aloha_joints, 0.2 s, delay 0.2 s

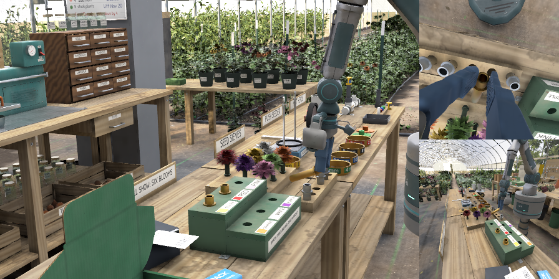R joints 16 31 136 -9 7 19, 408 -113 117, 9 -4 -100, 44 90 0, 20. Torso joints 271. Base. Camera 642 1566 613, 6 -97 -23, -100 -6 -3
[0.278, 0.550, 2.368, -0.149, 0.128, 0.324, 0.22, 0.271, 0.000, 0.000, 0.000]

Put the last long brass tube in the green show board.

[0.248, 0.360, 2.288, 0.035, 0.457, 0.214, 0.16, 0.271, 0.000, 0.000, 0.000]
